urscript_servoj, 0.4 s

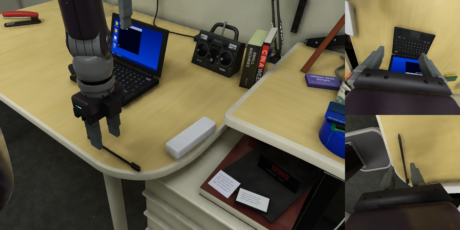R joints -36 63 28 80 -1 10 127, 365 34 54, -1 -1 -100, 100 1 -1, 41. L joints -1 52 10 78 0 40 1, 543 180 235, 0 0 -100, 0 100 0, 94. Torso joints 741. Camera 84 -355 482, 63 46 -62, 61 -79 2
servoj([-0.6343, 1.0999, 0.4842, 1.3931, -0.0133, 0.1726, 2.2083]) # right
rq_move(144) # right
servoj([-0.0196, 0.9106, 0.1714, 1.3659, -0.0004, 0.6934, 0.0195]) # left
rq_move(0) # left
set_torso([0.741])

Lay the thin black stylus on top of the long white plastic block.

servoj([-0.6286, 1.1730, 0.4765, 1.3301, -0.0004, 0.1590, 2.1895]) # right
servoj([-0.0196, 0.9113, 0.1711, 1.3650, -0.0002, 0.6941, 0.0193]) # left
